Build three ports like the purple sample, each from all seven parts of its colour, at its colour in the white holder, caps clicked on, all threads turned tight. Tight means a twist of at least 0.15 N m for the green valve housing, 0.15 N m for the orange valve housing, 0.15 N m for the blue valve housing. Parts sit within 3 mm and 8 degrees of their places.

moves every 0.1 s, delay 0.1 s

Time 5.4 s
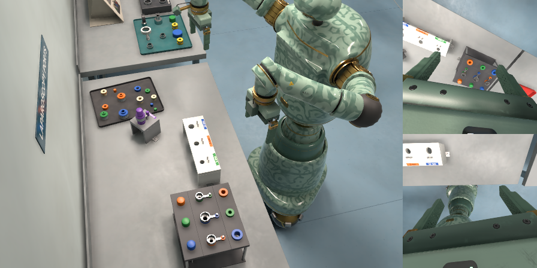C549 R495718560501600501456500590110e512680628 L543714443500600501545501411110e611682432

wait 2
B502499501
B505498502
R500500500 L500500500 B508497504
B510496505
R500500500 B512495505
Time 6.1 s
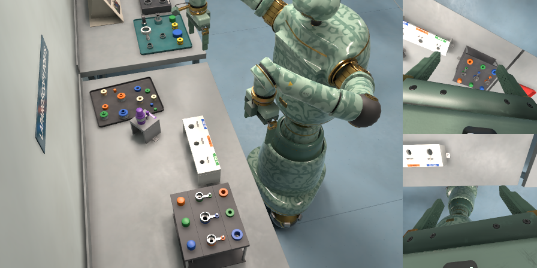C549 R493718559501600501455500589110e508680627 L541714442500600501546501411110e609682431

B513494506
B515493507
B518492508
B519491509
B520491510
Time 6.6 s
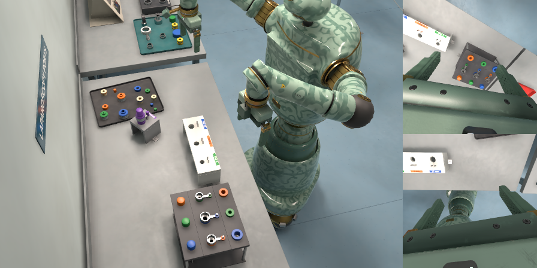C549 R483718555501600501452500588110e496680623 L535714440499600501548501412110e603682431

B522491510
B523490511
B524490511
B525490511
B525489511
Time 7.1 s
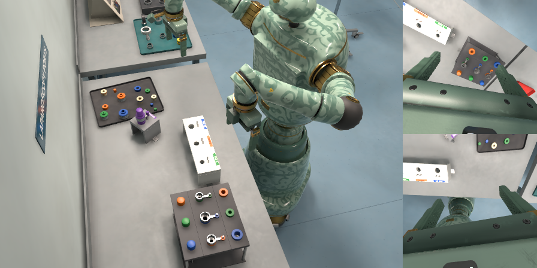C549 R470718548501600501449500586110e480680616 L526714435500600501552501414110e595682429

B524489512
L500499501 B524490512
B524490511
B524490511
B523490511
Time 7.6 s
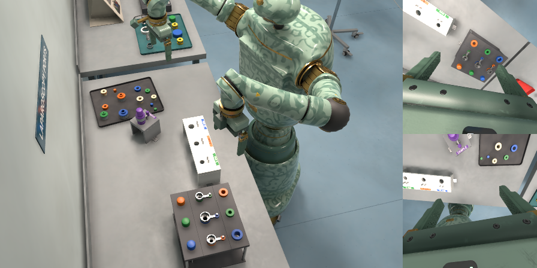C549 R456718540501600501445500584110e463680609 L517714430499600501555501417110e586682427

B522490510
B521491510
B519492509
B517493508
B516493507
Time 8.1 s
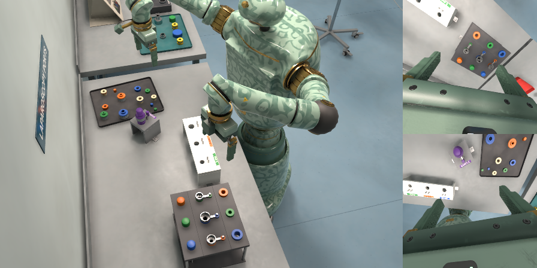C549 R444718533501600501442500581110e449680602 L510714425500600501558501419110e578682425

B514494506
B512495506
B510496505
B507497503
B505498502
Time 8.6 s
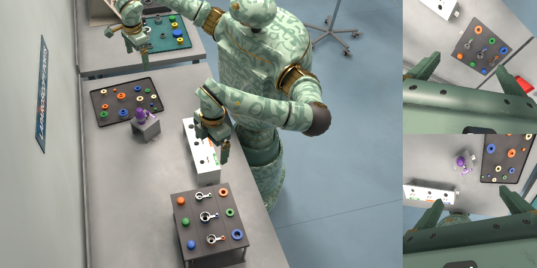C549 R437718528501600501440500580110e442680598 L505714422500600501560501420110e574682423

hold
hold
hold
L506510492500506500460
L511523483500514500460
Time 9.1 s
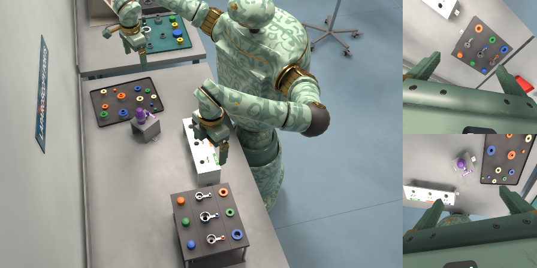C549 R437718528501600501440500580110e441680598 L505714421499600501559501420110e575684422

L516534473500523500460
L520541468500529500479
L521544467500533500500
L521544467500535500500
L521544466499536499500
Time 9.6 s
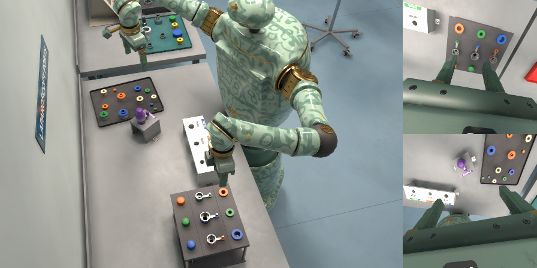C549 R437718528501600501440500580110e441680598 L515736405500600501512501401050e585704416

L521544466499536500500
L520545466500534500500
L519543468499530500500
L514537476499522500500
L509528486499514500500
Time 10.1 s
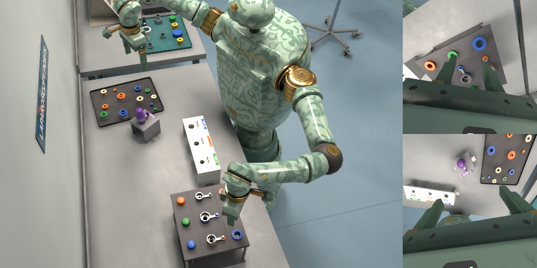C549 R437718528501600501440500580110e441680598 L526760387500600501452501412050e592719416

L505515493
hold
L500499501500500500500
hold
L499501500
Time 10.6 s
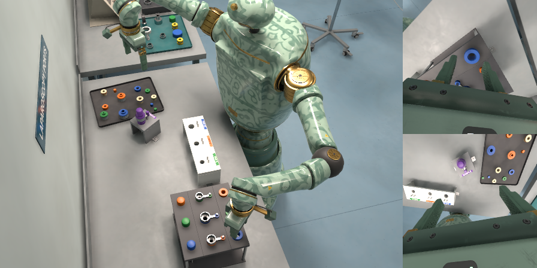C549 R437718528501600501440500580110e441680598 L528766384500600500445500417050e593721416

L498509499
L498516498
L499519498
L500518499
L501511500
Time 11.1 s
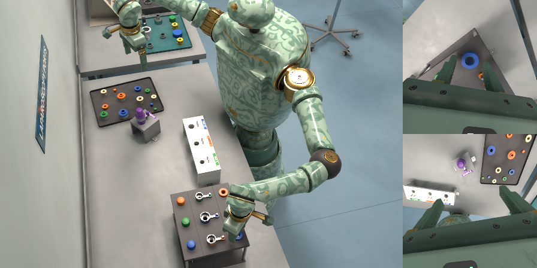C549 R437718528501600501440500580110e441680598 L527775383501600500445501416050e592724416

hold
hold
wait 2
L500499500500500500481
hold
hold
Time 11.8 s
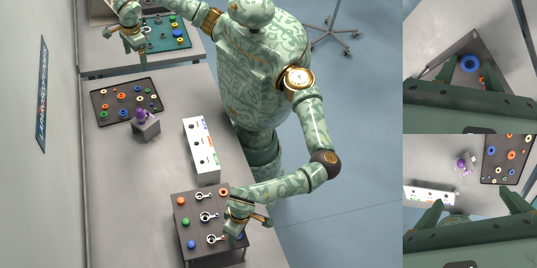C549 R437718528501600501440500580110e441680598 L527775383500600500445500416034e592724416

hold
L500497501
L500486501500502500500
L500473504500504500500
L496467518500509500500
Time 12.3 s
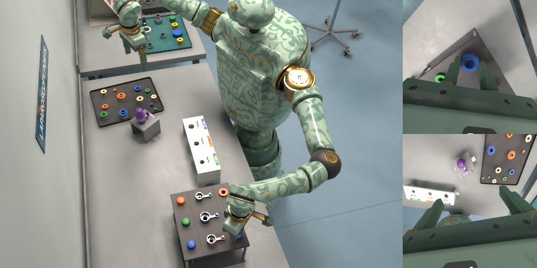C549 R437718528501600501440500580110e441680598 L527769384500600500443500418034e592722416

L491470534500515500500
L487481547500519500500
L484493555501522500500
L483501558501523500500
L483506559501524500500
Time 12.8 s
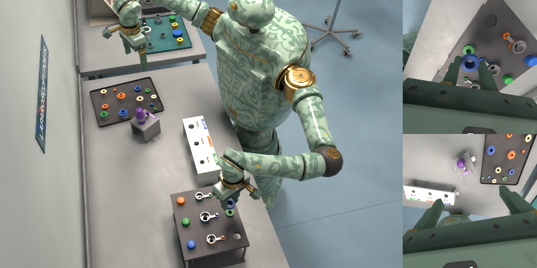C549 R437718528501600501440500580110e441680598 L519761409500600499417499444034e591720415

L484508559501525499500
L483509559501526499500
L483509559501527500500
L483509559501527500500
L483509559501527500500
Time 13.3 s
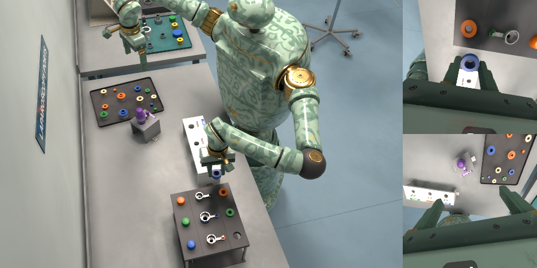C549 R437718528501600501440500580110e441680598 L509766440500600499400500491034e576723416

L484509559501527500500e459514509
L484509558501527500500e456515513
L483509558501527500500e453513517
L483508557501525500500e453513521
L484508557501525501500
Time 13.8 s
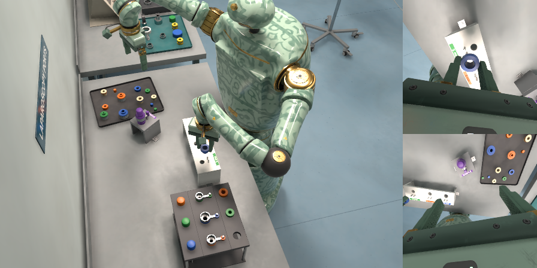C549 R437718528501600501440500580110e441680598 L499771473500600500409501541034e551730424

L484509557500524501500
L483509557500523500500
L483509557501522500500e459515540
L484510555501519501500e466518542
L488512542500514501500e477516535
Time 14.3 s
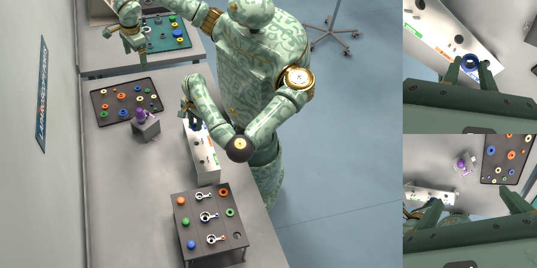C549 R437718528501600501440500580110e441680598 L490776504500600500434500575034e527737444

L492513529500509501500
L496509514
L499503504501501500500
hold
hold
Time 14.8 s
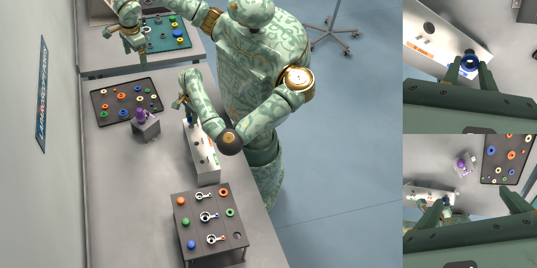C549 R437718528501600501440500580110e441680598 L487780512500600500441500581034e523741450

L500508498
L499517498
L500519499
L500516499
L501509500
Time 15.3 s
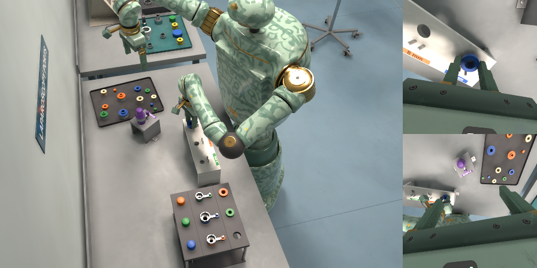C549 R437718528501600501440500580110e441680598 L487787511500600500441500581034e526747451

hold
hold
hold
L500499500500500500514
hold
hold
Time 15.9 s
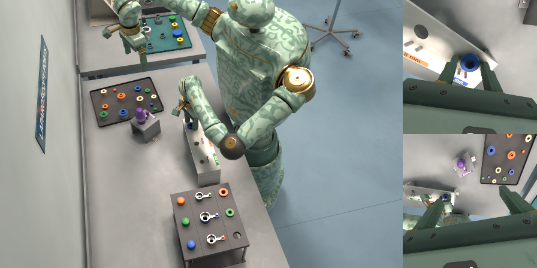C549 R437718528501600501440500580110e441680598 L487788511500600500441500581048e526748451

hold
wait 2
Le498496498
L501500500e495482493
Le493469490
Le492464491
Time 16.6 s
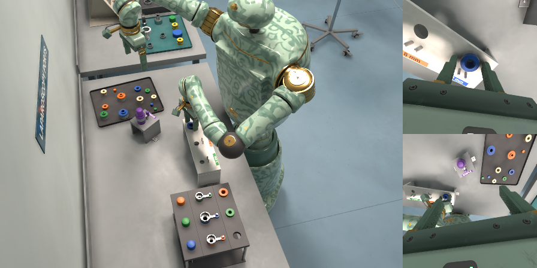C549 R437718528501600501440500580110e441680598 L487788511500600500441500581048e524740449

Le492463494
Le493462496
L500499499e493461499
Le495467501
hold
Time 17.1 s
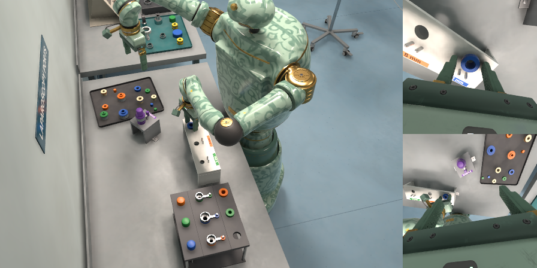C549 R437718528501600501440500580110e441680598 L487788511500600500441500581048e520720447

hold
hold
L500498500
L501486498
L502473493
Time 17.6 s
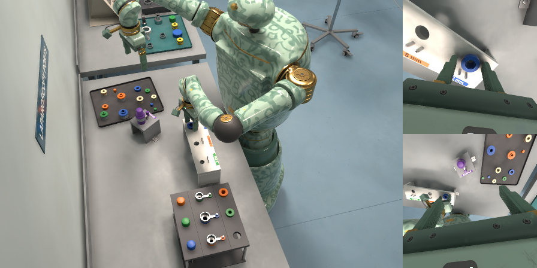C549 R437718528501600501440500580110e441680598 L487785511500600500441500581048e520718447

L504468476500502499500
L505470459500503499500
L507478447500503500500
L508485441500504500500
L508490440500504499500
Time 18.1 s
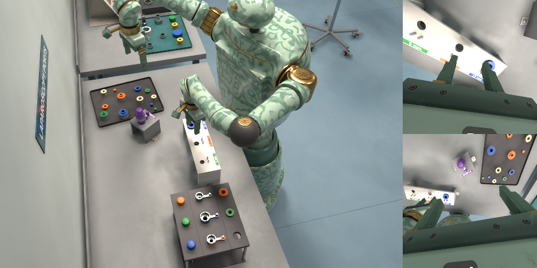C549 R437718528501600501440500580110e441680598 L490772488499600501445499584048e536710431

L507493440500504499500
L507494438499504500500
L508493439499504500500
L508493439500504500500
L508494439500505500500
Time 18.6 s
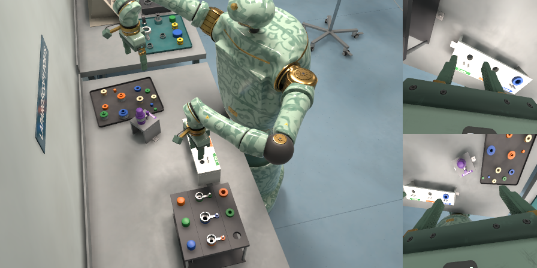C549 R437718528501600501440500580110e441680598 L495768453499600501452499588048e560712419

L507493439499505500500
L507493439499504499500
L507493440499503499500
L507493439499503500500
L507494439499504500500
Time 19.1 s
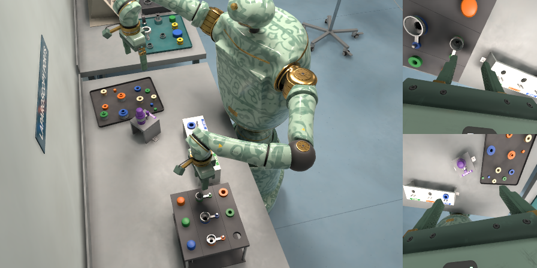C549 R437718528501600501440500580110e441680598 L499764419500600501459499591048e572714416

L507495442499504500500
L505500453
L503505467499501500500
L502505483
L500501496
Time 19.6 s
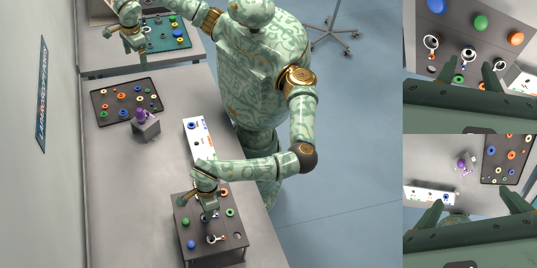C549 R437718528501600501440500580110e441680598 L502765397500600501463499593048e572716416

hold
hold
hold
hold
L499510500
L498519500
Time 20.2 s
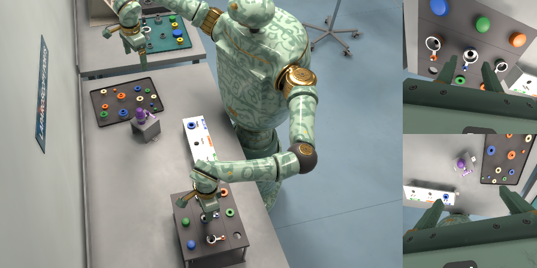C549 R437718528501600501440500580110e441680598 L502766397500600501463499593048e572717416

L499522500
L500519500
L501511501
L501503501
hold
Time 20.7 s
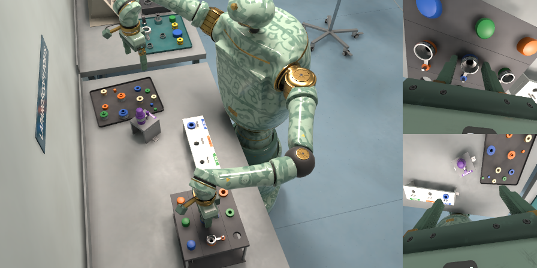C549 R437718528501600501440500580110e441680598 L502775397500600501463499593048e572721416

hold
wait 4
L500499500500500500484
hold
hold
L501499501
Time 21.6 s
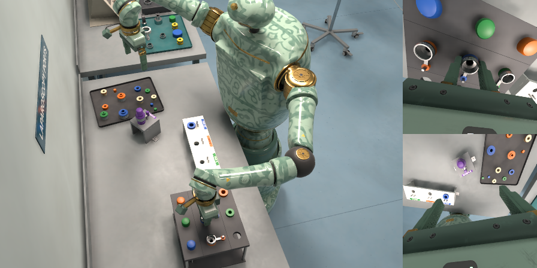C549 R437718528501600501440500580110e441680598 L502774397500600501463499593033e572721416

L501491501
L501478500
L500466500
L500459500e498477500
L500456502
